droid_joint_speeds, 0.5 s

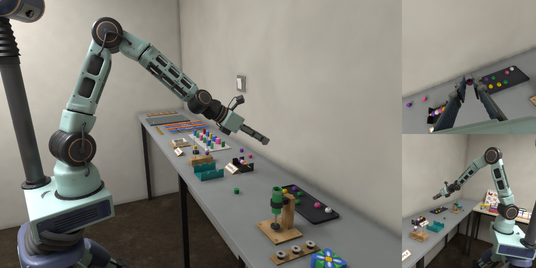R joints -13 22 -38 117 150 14 41, 633 -235 200, 77 -34 -55, -40 -92 1, 19. Torso joints 320. Base. Camera -106 -868 516, 56 77 -30, 80 -59 -3

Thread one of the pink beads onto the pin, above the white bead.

[-0.59, -0.22, -0.30, 0.33, -0.31, 0.16, 0.07, 0.90, -0.001, 0.000, 0.000, 0.000]
